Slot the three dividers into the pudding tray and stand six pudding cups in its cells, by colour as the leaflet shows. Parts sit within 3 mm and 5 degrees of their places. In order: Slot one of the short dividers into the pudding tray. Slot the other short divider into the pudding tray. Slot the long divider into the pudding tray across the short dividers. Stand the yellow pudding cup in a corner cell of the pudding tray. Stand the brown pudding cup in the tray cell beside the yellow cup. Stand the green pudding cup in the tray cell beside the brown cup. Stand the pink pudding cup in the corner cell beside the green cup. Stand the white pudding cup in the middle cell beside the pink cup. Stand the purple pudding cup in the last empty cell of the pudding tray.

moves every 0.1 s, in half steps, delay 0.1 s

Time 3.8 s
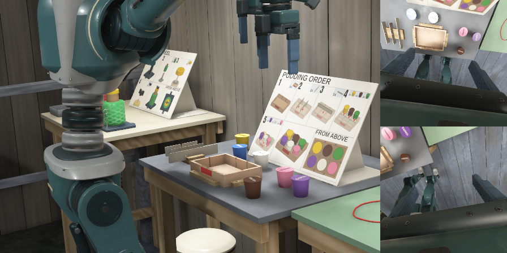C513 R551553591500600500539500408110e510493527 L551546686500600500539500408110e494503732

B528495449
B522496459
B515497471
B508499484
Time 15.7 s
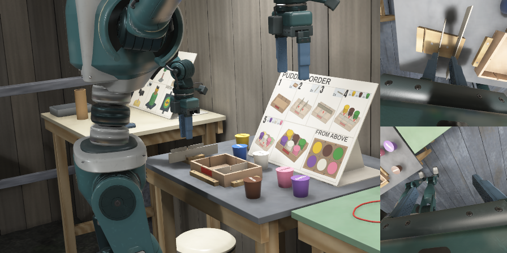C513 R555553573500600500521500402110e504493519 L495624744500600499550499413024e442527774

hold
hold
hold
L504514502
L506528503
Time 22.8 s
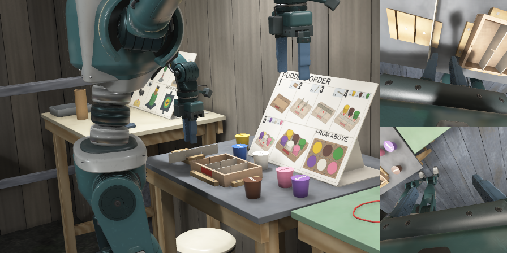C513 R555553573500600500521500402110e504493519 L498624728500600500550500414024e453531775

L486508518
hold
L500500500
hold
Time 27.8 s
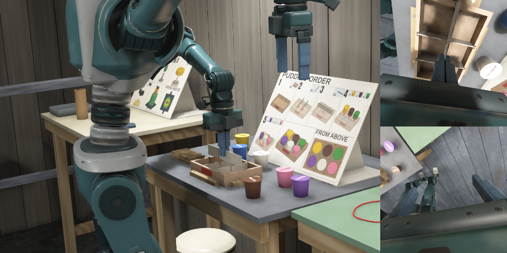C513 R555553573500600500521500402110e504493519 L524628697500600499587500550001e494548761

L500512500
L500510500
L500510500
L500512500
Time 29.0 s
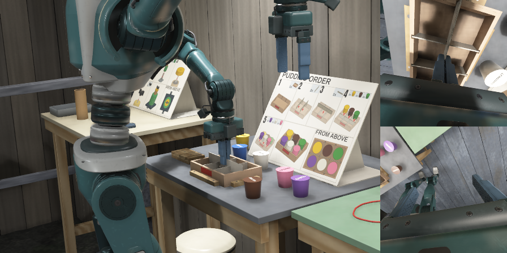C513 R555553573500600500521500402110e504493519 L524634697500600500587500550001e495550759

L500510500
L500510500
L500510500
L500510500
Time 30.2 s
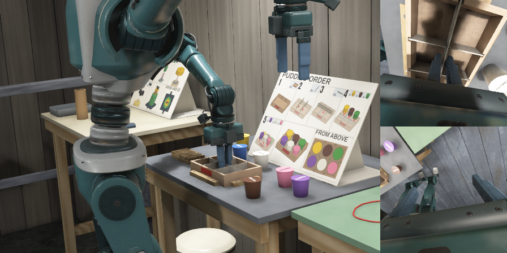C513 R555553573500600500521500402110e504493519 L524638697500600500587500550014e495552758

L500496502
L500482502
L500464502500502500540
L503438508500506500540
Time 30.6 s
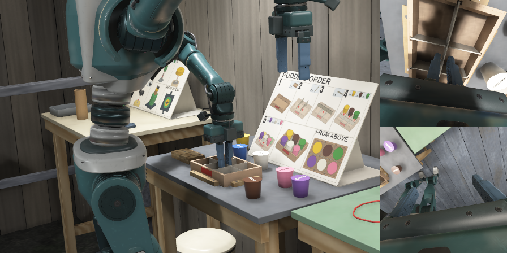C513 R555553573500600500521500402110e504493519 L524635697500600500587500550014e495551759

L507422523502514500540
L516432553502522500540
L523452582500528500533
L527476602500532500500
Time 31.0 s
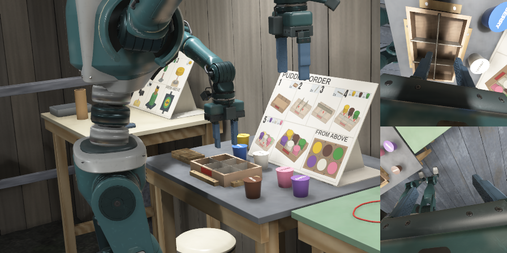C513 R555553573500600500521500402110e504493519 L526621705501600501592499539049e491543764

L530492607500532500500
L530500607500532502500
L530500607500532502500e464476516
L532500609500532500500e471480511
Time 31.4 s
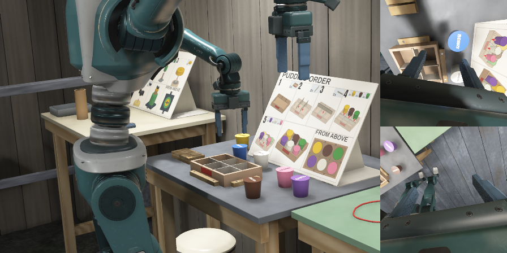C513 R555553573500600500521500402110e504493519 L532619728500600500599500516068e479536770

L530500609502532500500e477486509
L530502607502532500500
L530504605500532500500
L529512599500530500500
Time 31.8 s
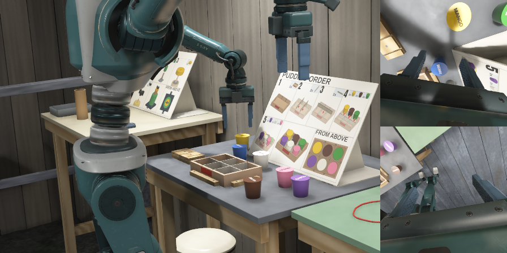C513 R555553573500600500521500402110e504493519 L539619751500600500600500492068e474533772

L524522588500528500500
L517530561500520500500
L507532531502512498500
L503522510
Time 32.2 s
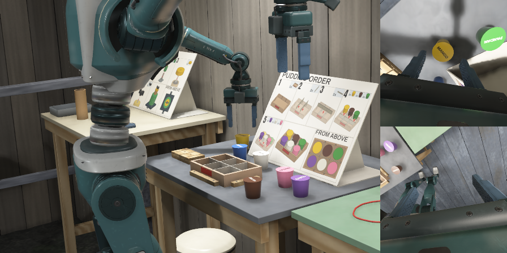C513 R555553573500600500521500402110e504493519 L543624767500600499597500476068e476535771

hold
hold
hold
L497516494
L495532490
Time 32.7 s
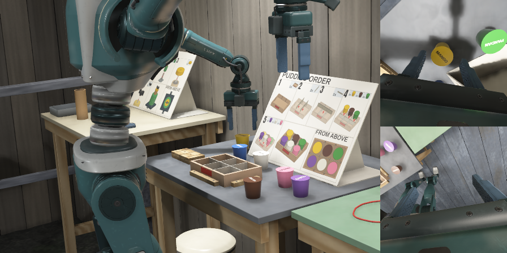C513 R555553573500600500521500402110e504493519 L543626768501600500597499474068e477536771

L495538492
L498532496500500500476
L498520498
L500508500
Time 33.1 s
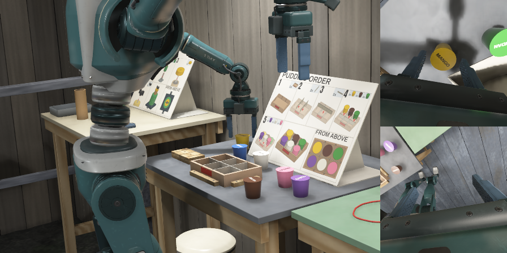C513 R555553573500600500521500402110e504493519 L542633767500600500597500474068e479539770

L500502500
hold
hold
L500498500
L500484500
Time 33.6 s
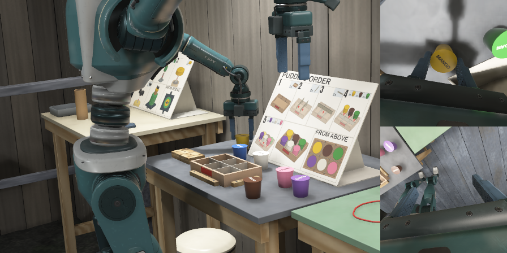C513 R555553573500600500521500402110e504493519 L542634767501600500597500474049e479539770

L500464500
L500440496
L496426486e479468510
L486434461e475466511
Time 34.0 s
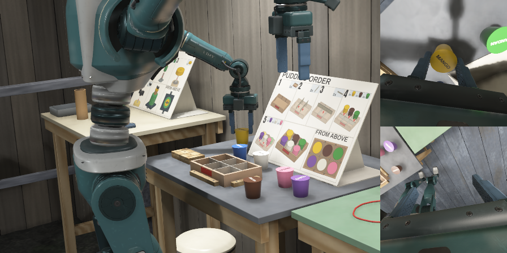C513 R555553573500600500521500402110e504493519 L542627766501600500597500474049e476536771

L474456432
L468480413
L466494407
L463504405498500502500
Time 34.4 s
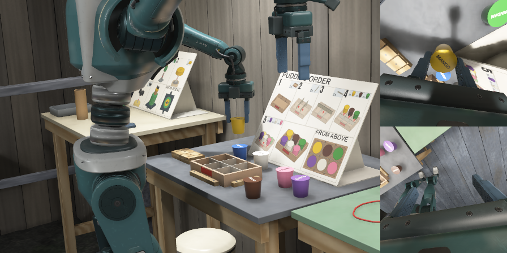C513 R555553573500600500521500402110e504493519 L538616753501600501597499474049e472531773

L463504405
L465504405
L465504405
L466504409
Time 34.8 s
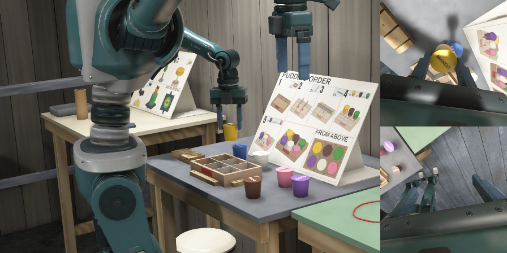C513 R555553573500600500521500402110e504493519 L530617733500600500597500474049e474533772

L469504421
L477504440e531506489
L485502459
L494500479
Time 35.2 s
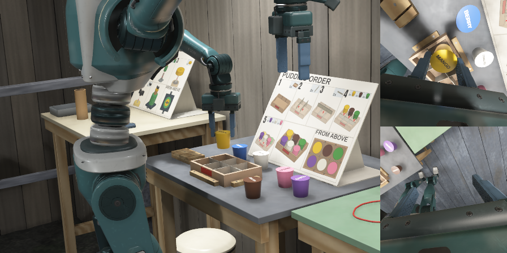C513 R555553573500600500521500402110e504493519 L524618716500600500597500474049e480536770

hold
hold
hold
hold
L498520500
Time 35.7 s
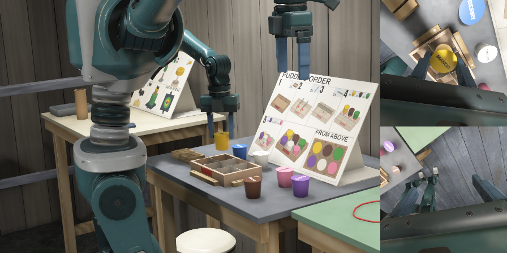C513 R555553573500600500521500402110e504493519 L523618713500600500597500474049e482536769

L498540498500500498500
L498554498
L500556498
L500546500
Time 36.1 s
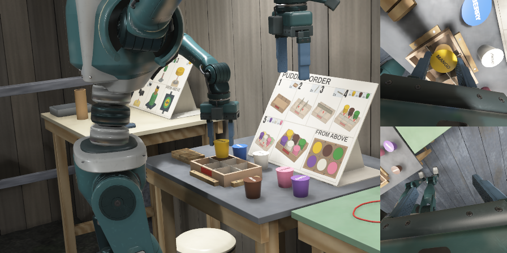C513 R555553573500600500521500402110e504493519 L522626713500600500597500474049e483539768

L500530500
L500514500
L500504500
hold
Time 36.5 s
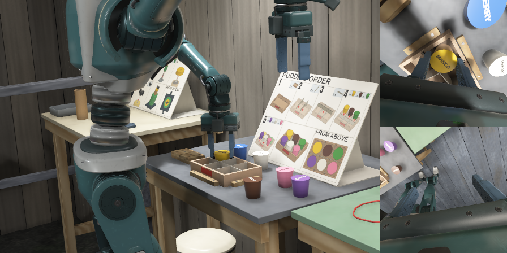C513 R555553573500600500521500402110e504493519 L523633713501600500597499474049e484543767

hold
L500500500500500500513
L500498500
hold
L500496500
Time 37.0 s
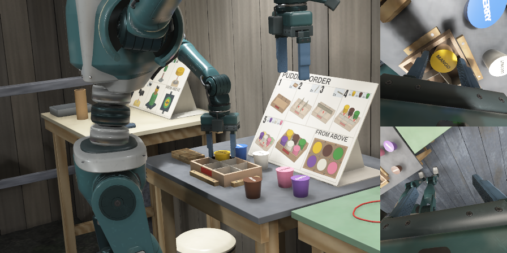C513 R555553573500600500521500402110e504493519 L523633713501600500597499474062e484543767

L500484500
L500468500500498500506
L503448492500494500500
L508436477500490500500
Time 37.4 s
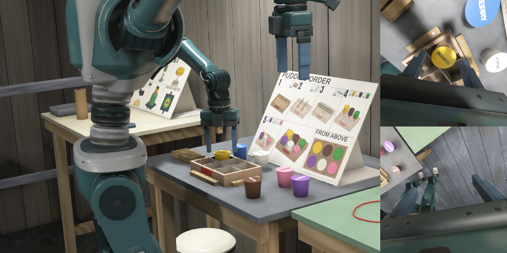C513 R555553573500600500521500402110e504493519 L522628713501600500597499475068e483541768

L514450446500480500500
L523474417500472500500e572512462
L525490403500468502500e587522446
L527496400500466502500e586526436
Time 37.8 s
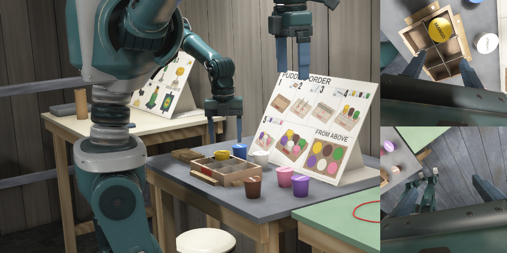C513 R555553573500600500521500402110e504493519 L526619700501600500600499491068e491540764

L527500398498466500500
L527500398498468500500
L527500398500468500500
L527500400500468500500
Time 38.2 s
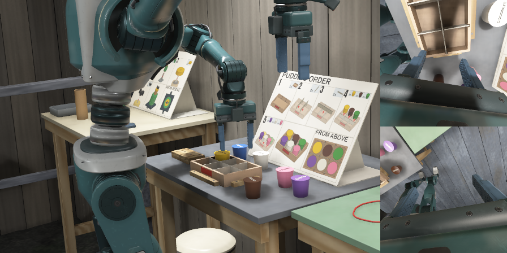C513 R555553573500600500521500402110e504493519 L533619678500600500599500516068e508547749

L527500400500468500500
L527502400500468498500
L524514407498470498500
L521524421498472500500
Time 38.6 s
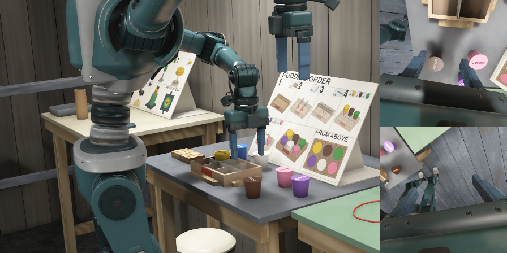C513 R555553573500600500521500402110e504493519 L539619656500600500592500539068e520553730

L515530450500482500500
L507530475500492498500
L501520492
hold
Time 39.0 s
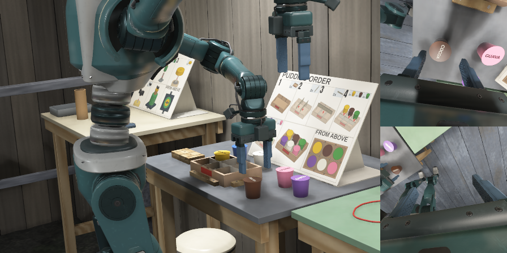C513 R555553573500600500521500402110e504493519 L541625647500600500587500550068e522558718

L500500502500500500500
hold
L500502500
L494506499
L485514496
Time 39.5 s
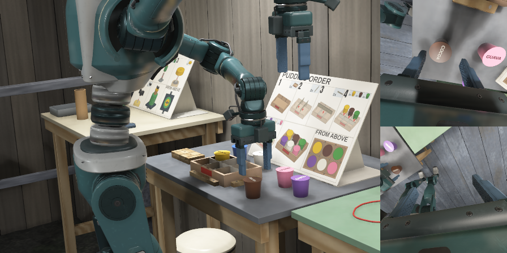C513 R555553573500600500521500402110e504493519 L541626647500600500587500550068e522558717

L490522497
L496530498
L500530500
L500524500500500500476
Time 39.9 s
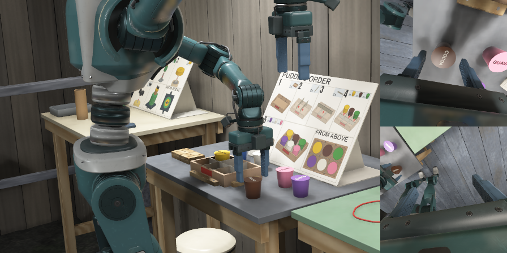C513 R555553573500600500521500402110e504493519 L539631646500600500587500550068e521561717

L500514500
L500508500
hold
hold
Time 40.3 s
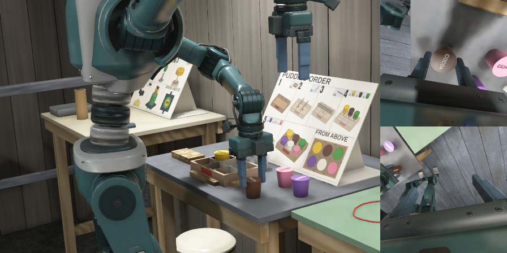C513 R555553573500600500521500402110e504493519 L539634646500600500587500550049e520562716

hold
L500498500
L500484500
L500464500
L499440506500492500500
L498426514500484500500
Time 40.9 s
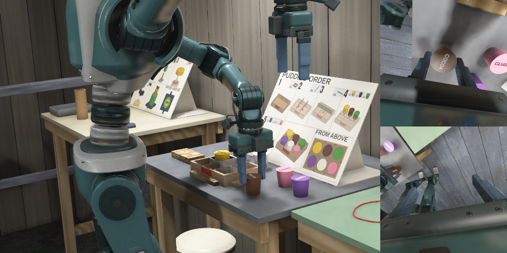C513 R555553573500600500521500402110e504493519 L539630646500600500587500550049e521561717

L494436541500474502500
L489454568500468502500
L488478588500464500500
L486496594500464500500
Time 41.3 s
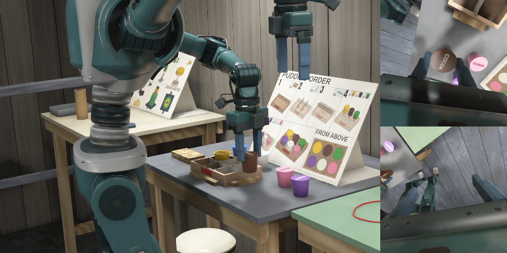C513 R555553573500600500521500402110e504493519 L538617655500600500576500565049e520555727

L484506594500464502500
L484506594500466502500
L486506594500466500500e442484575
L486504594500464500500
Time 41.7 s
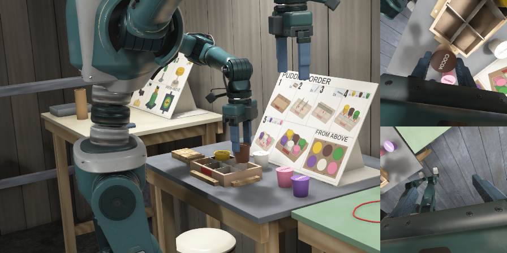C513 R555553573500600500521500402110e504493519 L534617675500600500556500583049e509554745

L486504590500466500500
L485504584502468502500
L489504566502476502500
L493502545500484500500
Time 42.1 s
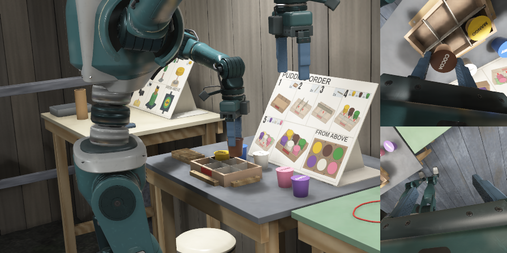C513 R555553573500600500521500402110e504493519 L531618695500600500533500594049e495550759

L496500523500492500500
hold
L502500500
hold
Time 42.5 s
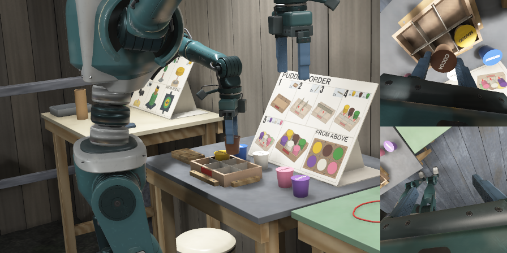C513 R555553573500600500521500402110e504493519 L530618701500600500526500597049e490549762

L500502500
L500520500
L498540500502498498500
L498552500
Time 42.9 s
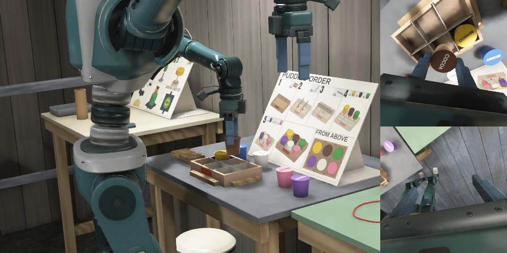C513 R555553573500600500521500402110e504493519 L530620701500600500526500596049e490550762

L500556500
L500546500
L500530500
L498516500
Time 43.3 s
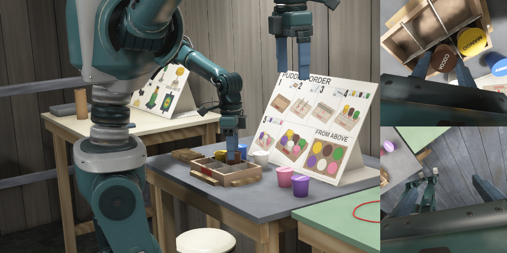C513 R555553573500600500521500402110e504493519 L530631701501600501525499597049e490555760

hold
hold
L500500500500500500513
L500498500
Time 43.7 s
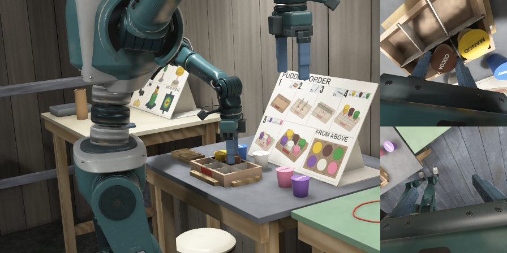C513 R555553573500600500521500402110e504493519 L530633701501600501525499597049e490555759

hold
L500496500
L500482500
L500462502500498500506e503478508
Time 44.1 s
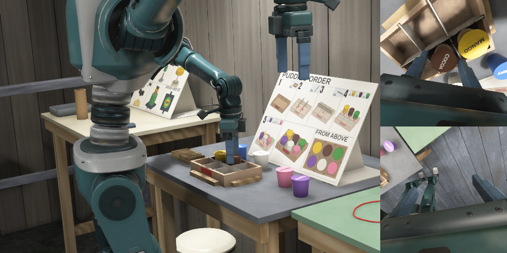C513 R555553573500600500521500402110e504493519 L530632701501600501525499597062e490555759

L502442516500492500500
L500434532500482502500
L500452558500472502500
L501476582500464500500
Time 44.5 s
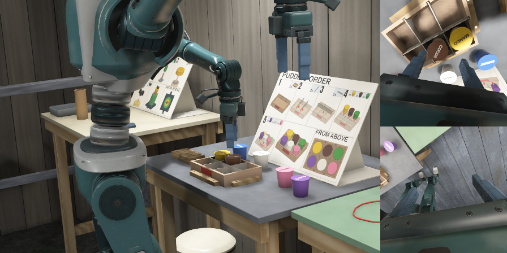C513 R555553573500600500521500402110e504493519 L530620706500600501516499599068e488549763

L500490595500462500500
L501494597500462500500
L500496595500462500500
L500496595500462500500
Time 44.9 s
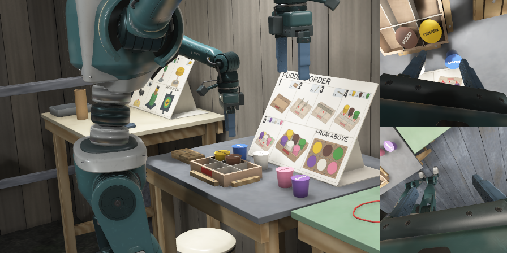C513 R555553573500600500521500402110e504493519 L530617726500600501487499599068e475543770

L501496597500462500500
L503496596500460500500
L507498596500462500500
L514496595500462500500
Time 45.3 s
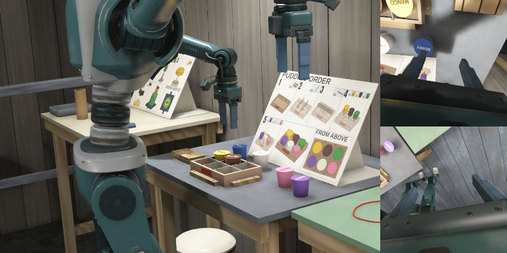C513 R555553573500600500521500402110e504493519 L530616746500600500459500591068e465538773

L530496587500462500500
L547498579502462500500e528498497
L560500570502462500500
L571498563500462500500
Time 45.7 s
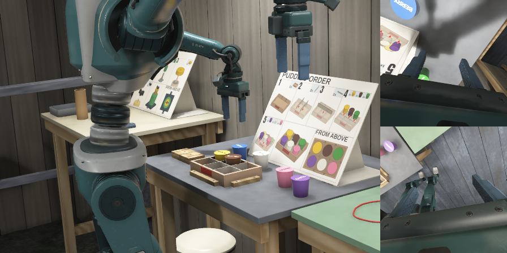C513 R555553573500600500521500402110e504493519 L538616765500600500435500576068e466537773

L576500554500462500500
L584500549502462500500
L587502543502462500500
L586506531502462500500
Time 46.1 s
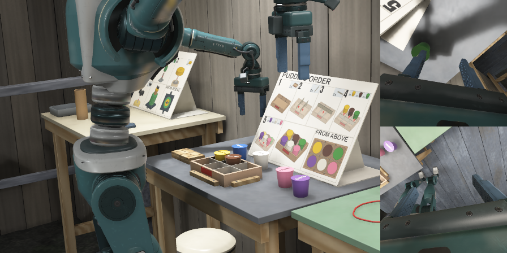C513 R555553573500600500521500402110e504493519 L555616777500600500416500554068e481541769

L573522502502462500500
L558536476502464500500
L533544474502476500500
L513542487500486500500
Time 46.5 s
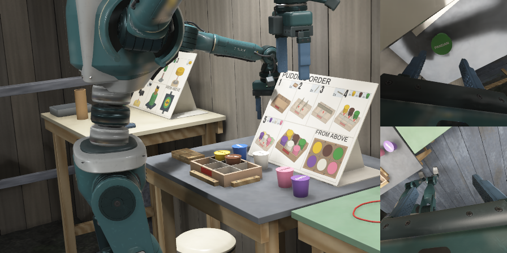C513 R555553573500600500521500402110e504493519 L569621776500600500404500529068e498545758

L502526498
hold
hold
L500500500
L500504498
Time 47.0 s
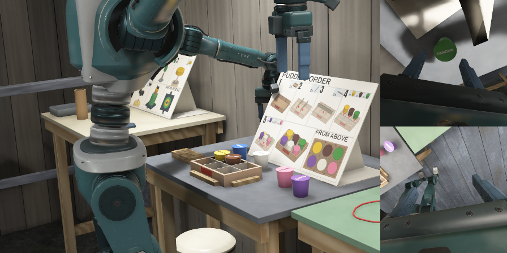C513 R555553573500600500521500402110e504493519 L570626776500600500403500526068e501548755

L497516492
L495530489
L495534490502500500500
L498532496502500500477
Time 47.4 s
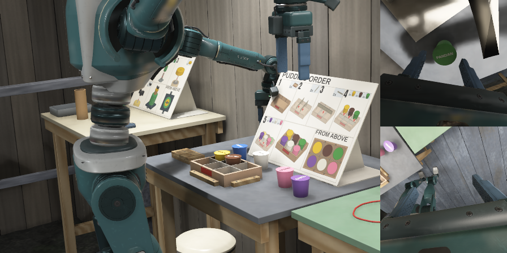C513 R555553573500600500521500402110e504493519 L569629774500600500403500526068e501550754

L500520498
L502508498
L500502500
hold
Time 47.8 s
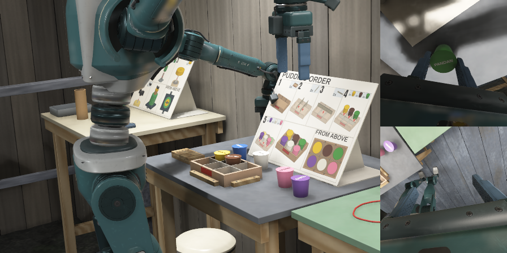C513 R555553573500600500521500402110e504493519 L569633774500600501403500526049e502552753

hold
L500498500
L500484500
L500462502
L498434504
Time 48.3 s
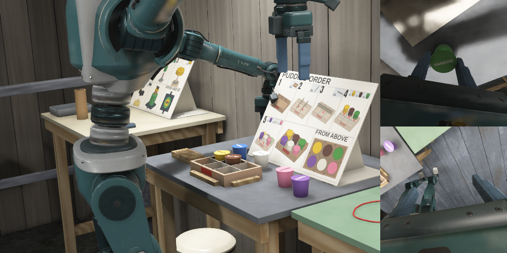C513 R555553573500600500521500402110e504493519 L569632774500600501403500526049e501551754

L493420507
L468434518
L442460522498500500500
L420480501
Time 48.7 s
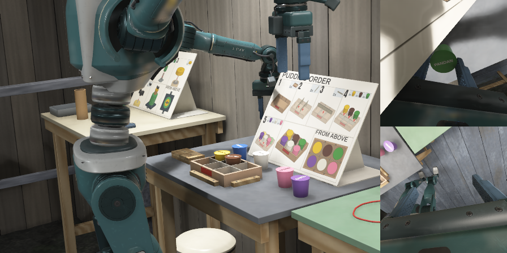C513 R555553573499600500521500402110e504493519 L566618775500600501403500526049e495544761

L408494472
L404500454
L408500446
L416502435
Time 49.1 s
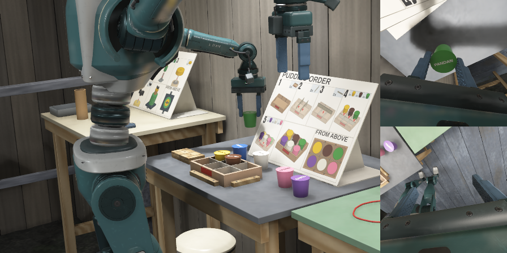C513 R555553573499600500521500402110e504493519 L547615772501600501403500526049e475540771

L429502425
L450502411
L471504403
L493504396e526508495
